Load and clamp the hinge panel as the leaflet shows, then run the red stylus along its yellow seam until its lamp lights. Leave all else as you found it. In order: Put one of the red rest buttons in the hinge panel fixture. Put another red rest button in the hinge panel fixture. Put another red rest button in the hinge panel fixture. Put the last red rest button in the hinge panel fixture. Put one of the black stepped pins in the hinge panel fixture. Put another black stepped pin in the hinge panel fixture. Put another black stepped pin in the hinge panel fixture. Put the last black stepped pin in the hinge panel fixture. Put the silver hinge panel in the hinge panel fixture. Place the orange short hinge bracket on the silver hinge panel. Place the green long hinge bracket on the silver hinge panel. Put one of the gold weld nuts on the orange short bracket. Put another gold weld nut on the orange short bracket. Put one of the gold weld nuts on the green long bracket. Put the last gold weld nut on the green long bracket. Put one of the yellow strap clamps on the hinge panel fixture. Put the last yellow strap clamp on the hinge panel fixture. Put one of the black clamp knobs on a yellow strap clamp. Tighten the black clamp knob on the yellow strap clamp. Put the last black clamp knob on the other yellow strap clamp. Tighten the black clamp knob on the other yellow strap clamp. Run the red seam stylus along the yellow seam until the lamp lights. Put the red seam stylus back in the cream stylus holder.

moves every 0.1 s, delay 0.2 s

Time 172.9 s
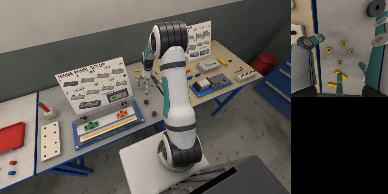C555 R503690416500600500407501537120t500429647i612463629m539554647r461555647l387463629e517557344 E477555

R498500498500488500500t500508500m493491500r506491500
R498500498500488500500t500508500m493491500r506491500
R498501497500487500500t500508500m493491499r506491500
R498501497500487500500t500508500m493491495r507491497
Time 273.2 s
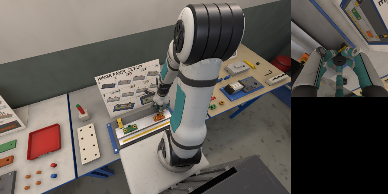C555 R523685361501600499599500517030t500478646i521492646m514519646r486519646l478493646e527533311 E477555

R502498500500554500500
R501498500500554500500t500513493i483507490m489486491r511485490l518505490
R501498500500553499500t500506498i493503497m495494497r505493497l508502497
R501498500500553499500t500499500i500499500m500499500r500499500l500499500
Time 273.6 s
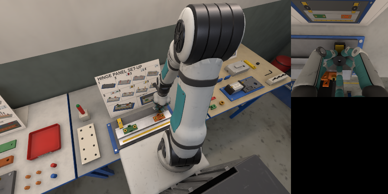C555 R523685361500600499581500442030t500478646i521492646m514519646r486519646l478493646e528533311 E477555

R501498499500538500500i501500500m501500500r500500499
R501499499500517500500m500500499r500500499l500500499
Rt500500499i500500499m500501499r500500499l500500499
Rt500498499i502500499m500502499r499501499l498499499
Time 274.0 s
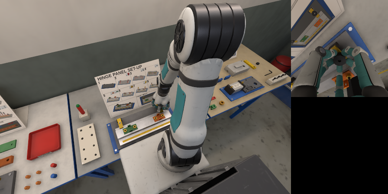C555 R523684361499600499532500405034t500476646i523491646m516520646r485520647l477492647e527533311 E477555

Rr499501500
Rr499501500
R501499500500493500500
R501499500500473500500t500499501i501500501m500500501l499500501
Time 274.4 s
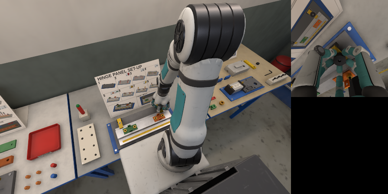C555 R523684361500600499531499405037t500474645i524491645m516521645r485521646l475492646e527533311 E477555

R501500499500456500500i502500501m500501501
R501500499500448501500t500499501
R501499499500447501500
R501499500500447500500t500499500
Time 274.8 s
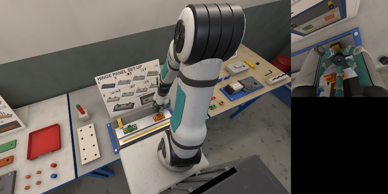C555 R523684361500600499569499428038t500473646i526491646m516522646r484522646l474492647e527533311 E477555

R500500499500447500500
R500500499500447500500
R501499500500446501500
R501499500500446501500
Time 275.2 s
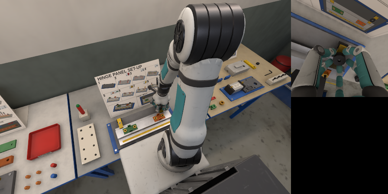C555 R523684361501600499600499498039t500472646i526491646m516522646r484522646l474492647e527533311 E477555

R501499500500447500500
R500500499500447500500
R500500499500447500500
R501499499500447500500
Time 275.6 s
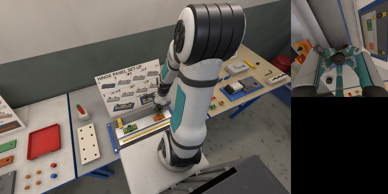C555 R523684361501600500571500570039t500472646i526491646m516522646r484522646l474492647e527533311 E477555

R501499500500447500500
R501500500500446501500
R501500500500446501500
R501499499500447500500
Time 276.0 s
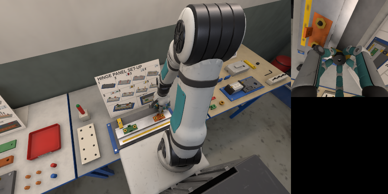C555 R523684361501600500501500600039t500472646i526491646m516522646r484522646l474492647e527533310 E477555

R501499499500447500500
R500499499500447500500
R500500500500447500500
R501500500500447500500
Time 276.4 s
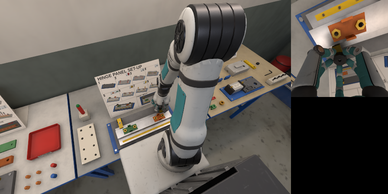C555 R523684361500600500429500571039t500472646i526491646m516522646r484522646l474492647e527533310 E477555

R501499500500447500500
R501499499500446500500
R501499499500446500500
R501500499500447500500
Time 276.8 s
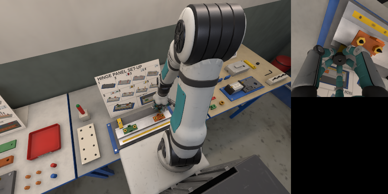C555 R523684361500600500400500500039t500472646i526491646m516522646r484522646l474492647e527533310 E477555

R500500500500447501500
R500499500500447501500t500501500l501500500
R501499500500447500500t500504500i496502500m498497500r502497500l505501500
R501499499501449500500t500504500
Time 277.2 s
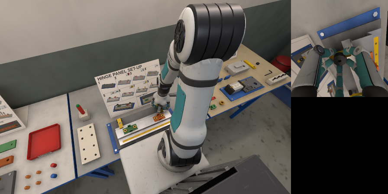C555 R523684361499600500430499428039t500472646i526491646m516522646r484522646l474492647e527533311 E477555

R501500499500482500500t500505500m498497500l505502500
R501499499500525500500t500505500i496501500m501500500r500501500l501501500
R501500499500548500500t500501499i498501499m499498499r502498499l504502498
R501500499500554500500t500507496i489504494m492491494r507489494l513503493
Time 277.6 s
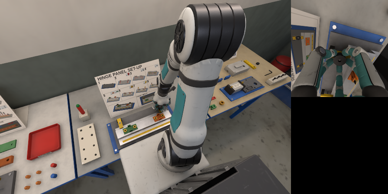C555 R523684361500600500466500406034t500476647i523492647m515520647r485521647l477493647e528533311 E477555

R500500499500554500500t500512493i482507490m486484490r512483490l520505489
R500499499500552500500t500515492i479508488m485482488r513481488l523506487
R501499500500551500500i480508488
R501499500500552500500m486484489r513483489
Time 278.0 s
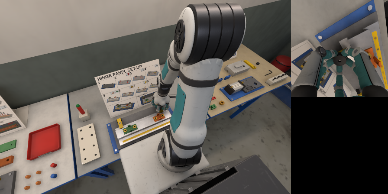C555 R523685361500600500410500457030t500478646i522492646m515519646r486519646l479493646e527533311 E477555

R500498500500552500500
R500498500500552500500m485484489
R500498500500551500500
R500498500500551500500
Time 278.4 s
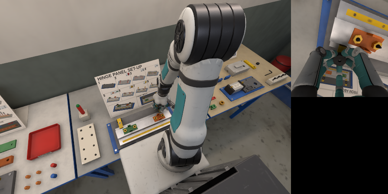C555 R523685361500600500405500531030t500478646i522492646m514518646r486518646l479493646e527533311 E477555

R501498500500552500500
R501498500500552500500
R500498500500552499500
R501498500500551499500
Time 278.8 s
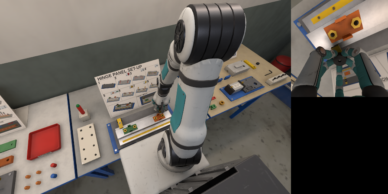C555 R523685361500600500453500588030t500478646i522492646m514519646r486518646l479493646e527533311 E477555

R501498501500552500500
R501498501500553500500
R501498500500554500500i481509488m484485488l522506487
R501498500501554500500
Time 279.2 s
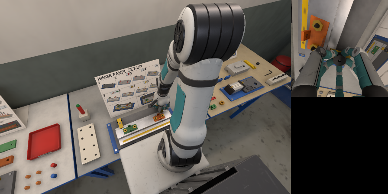C555 R523685361500600500528500596030t500478646i521492646m514518646r486518646l479493646e527533311 E477555

R501498501501554500500
R501498501500555500500
R501498501500555500500i481511488m483486488l523503487
R501498501500555500500i482513488m481487488r510482488
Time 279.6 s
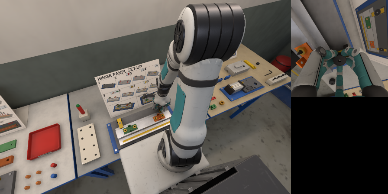C555 R523685361501600500588500548030t500478646i521491646m515518646r487519646l479494646e527533311 E477555

R501498501500555500500i483515488m480488488r507480488l523499487
R502498500500556500500i485519489m479490489r504478489l525494488
R502498500500549500500i486521489m477491489r503476489l526490487
R501498500500530500500i487521489m477493489r501476489l527487487
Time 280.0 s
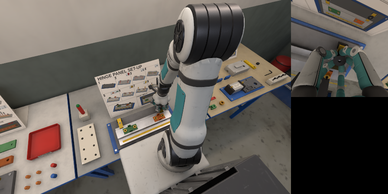C555 R523685361500600499596500471030t500478646i518487645m517515645r492522645l477500646e527534311 E477555

Ri487522489m476493489r500475489l527486487
Rm476494489r498474489
Ri487519489m476495489r498473488l528492486
R501498498500508500500
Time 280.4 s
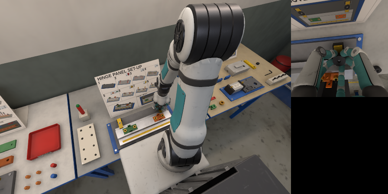C555 R523685361500600499580500440029t500478646i519491645m516515645r492522646l477493647e527534311 E477555

R500498498500525500500i486507492m478495490r498473488l528495486
R499498500501536499500i487498495m484492492r497475489l527497486
R500499502501525499500i486492495m495489494r500479490l525504485
R501499502500510500500t500518491i481492493m501486496r507485491l518512489
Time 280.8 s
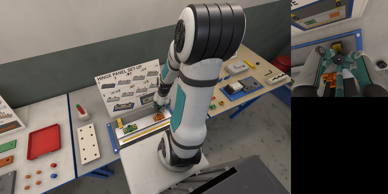C555 R523685360499600499566500425028t500475647i522507643m501521643r486515645l481486646e527533311 E477555

Ri478491491m501484494r512493494l515515490
Ri477489491m501482494r513494494l515516490
Rt500511494i484494494m497490495r508495496l511508493
R502499502t500503499i496499499m499497499r502498499l503502499
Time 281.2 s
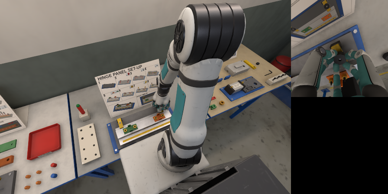C555 R523684360500600499554499416029t500477646i524504644m503522644r481509644l484485645e528533311 E477555

Rt500499500i500501500m499500500r499499500l500499500
Ri501500500m501500500r499500500l500499500
R502499501t500499500i501499500m501500500r500500499l500499499
Ri501499500
Rt500496500i504498500m503502500r500502499l498499499
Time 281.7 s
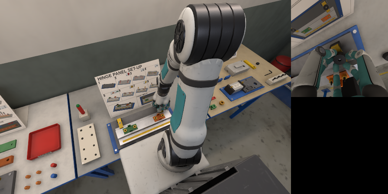C555 R523684361500600499554499416033t500475647i525505645m503524644r479511645l482484646e527533311 E477555

Rm504503500r499502499l497499499
Rr499502499l497499499
R501498499m501501500r500502499l499499500
R501491499500499500500r500501500
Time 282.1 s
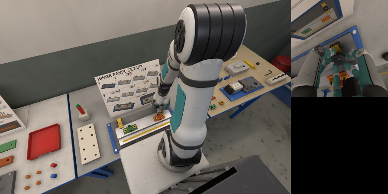C555 R523684361500600499553500415038t500472647i528503645m505526644r477513644l480483645e528533310 E477555

R503483499500497500500t500499500i501498501m502500501r501503501l497501501
R510478497500490500500t500497499i503492501m508501501r501508502l492504501
R517478495500482500500t500497500i502490502m510500502r502509503l492505502
R524486493500475500500i502491501m509500501r502508502l493505501
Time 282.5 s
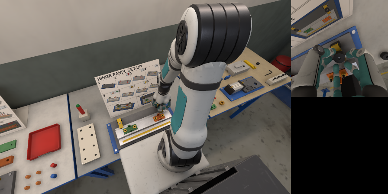C555 R523680361500600500555500417040t500471647i529502645m507527645r477515644l478482645e528532306 E477555

R528495492500471500500r502506502
R529501493500469500500t500499500i501497500r501504500l498502500
R529503494500468500500i500498500m502500500r500502500
R529505493500468500500r500501500
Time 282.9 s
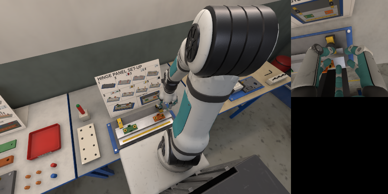C555 R533674358500600500580500440048t500468647i531492646m518527646r480524646l470489647e531530299 E477555

R529506492500468499500
R529508492500468499500
R529509493500468499500
R529510493500468500500
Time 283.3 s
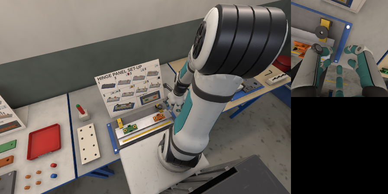C555 R545676356500600500598500483050t500467647i531490646m519527646r480526647l469489647e534530299 E477555

R529510493500468500500
R528511493500468499500
R528511493500468499500
R529511493500468499500
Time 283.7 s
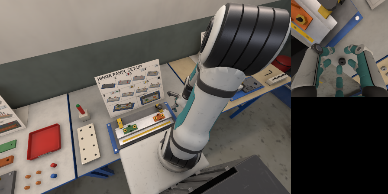C555 R557681353499600500596501530050t500467647i531490646m519527646r481527647l469489647e539531303 E477555

R528510493500469500500
R522508494500475500500
R515506496500483499500
R508503498500491499500
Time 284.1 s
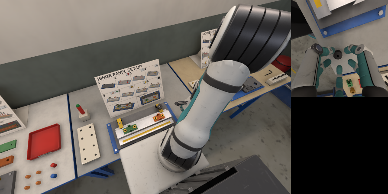C555 R569686350500600500572500570050t500467647i531490646m519527646r480527647l469489647e545534308 E477555

hold
hold
hold
hold
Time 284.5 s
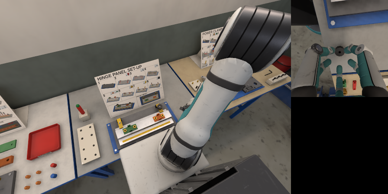C555 R574688349500600500559500580050t500467647i531490646m519527646r480527647l469489647e548535309 E477555

hold
R499499499
hold
hold
hold
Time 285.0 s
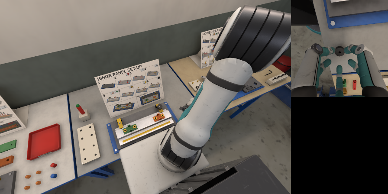C555 R573687349500600500560500580050t500467647i531490646m519527646r480527647l469489647e548535309 E477555

R500506500
R500513501
R500520501
R500524501t500502500i499500500m500499500r501499500l501501500
R500520500t500505500i496501500m498497500r503496500l504502500
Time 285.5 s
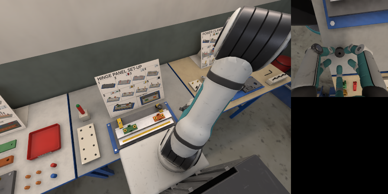C555 R573690349500600500560500580050t500467647i531490646m519527646r480527647l469489647e549536311 E477555

R500513499
R500505499t500505500i496501500m497497500r503496500l505502500
Rt500505500i496501500m497497500r503496500l505502500
R500499500t500505500i496501500m498497500r503496500l505501500
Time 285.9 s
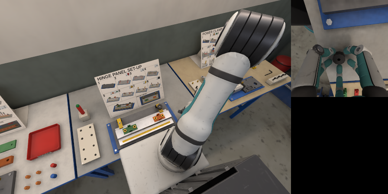C555 R573698349500600500560500580044t500471647i529491646m518525646r482524647l472491647e554541319 E477555

Rt500505500i496502500m498497500r503496500l505501500
Rt500505500i496502500m498496500r503496500l505502500
Rt500499500i495502500m498497500r500500499l503501500
Rt500504498i496501498m498497498r503495497l505502497
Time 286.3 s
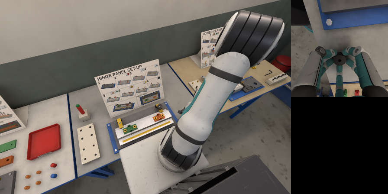C555 R573699349500600500560500580034t500476647i524492647m516522646r485520647l477492647e554541319 E477555

Rt500510495i488504494m493490494r509488493l513504493
R500499500t500513494i485505491m491487492r511485491l517505491
R500491500500499500500i485505492l516505492
R499482502500497500500m491488493l515505492
